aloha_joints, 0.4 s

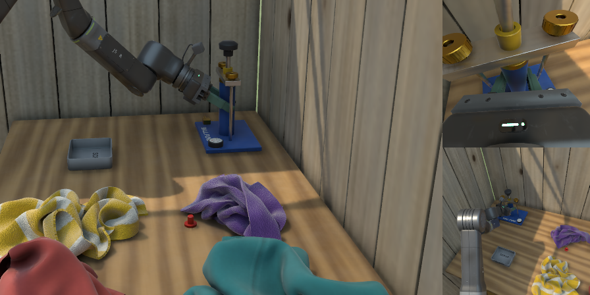R joints -22 60 75 -106 30 127, 815 203 92, 84 -18 -51, -21 -98 0, 40. Torso joints 411. Base. Camera 549 -1298 575, 15 92 -37, 99 -16 2
[-0.376, 1.041, 1.302, -1.855, 0.521, 2.224, 0.36, 0.411, 0.000, 0.000, 0.000]

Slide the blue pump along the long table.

[-0.363, 0.961, 1.449, -1.986, 0.545, 2.363, 0.01, 0.412, 0.000, 0.000, 0.000]
